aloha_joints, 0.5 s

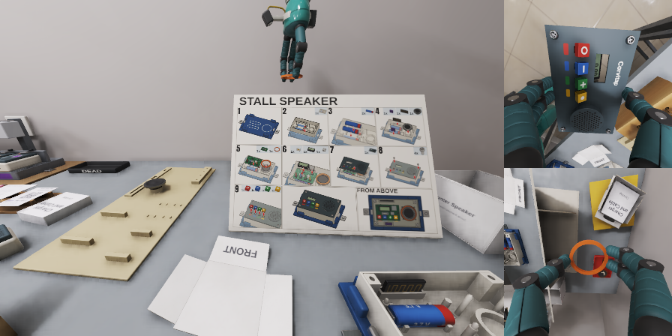R joints 94 90 -67 74 -78 106 -131, 448 -508 319, 0 1 -100, 75 -66 -1, 50, tips 0 -34 145, 12 33 146, -12 33 146. L joints 90 87 -84 132 -86 76 55, 335 268 135, 0 1 -100, 99 -17 0, 97, tips 0 58 145, 12 -56 147, -12 -56 147. Torso joints 481. Base. Head -46 22. Camera 172 -67 254, 64 -67 -37, -72 -69 0
[1.577, 1.510, -1.464, 2.306, -1.496, 1.326, 0.953, 0.77, 0.000, 0.058, 0.145, 0.012, -0.056, 0.147, -0.012, -0.056, 0.147, 1.649, 1.576, -1.178, 1.290, -1.363, 1.857, -2.294, 0.40, 0.000, -0.034, 0.145, 0.012, 0.033, 0.146, -0.012, 0.033, 0.146, 0.481, 0.000, 0.000, 0.000, -0.804, 0.383]

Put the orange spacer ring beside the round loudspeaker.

[1.578, 1.509, -1.463, 2.305, -1.494, 1.327, 0.954, 0.65, 0.000, 0.012, 0.139, 0.012, -0.020, 0.144, -0.012, -0.023, 0.144, 1.648, 1.576, -1.178, 1.289, -1.364, 1.857, -2.295, 0.28, 0.000, -0.022, 0.143, 0.012, 0.025, 0.145, -0.012, 0.025, 0.145, 0.481, 0.009, 0.016, 0.021, -0.803, 0.383]
